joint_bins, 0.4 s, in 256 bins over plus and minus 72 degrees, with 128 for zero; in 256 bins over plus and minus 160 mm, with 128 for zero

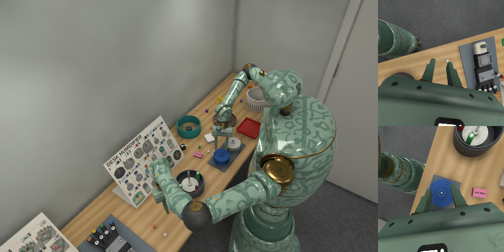R joints 83 57 -109 127 -112 53 -48, 321 -133 126, -7 48 -87, 98 18 2, 45. L joints 104 51 -111 100 132 -117 39, 434 333 214, -23 25 -94, 74 67 1, 28. Torso joints 377. Base. Camera 132 837 1251, 26 -67 -69, -95 -30 -6

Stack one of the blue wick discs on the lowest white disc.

125 128 127 126 126 125 127 104 128 128 128 128 128 128 128 66 128 128 128 128
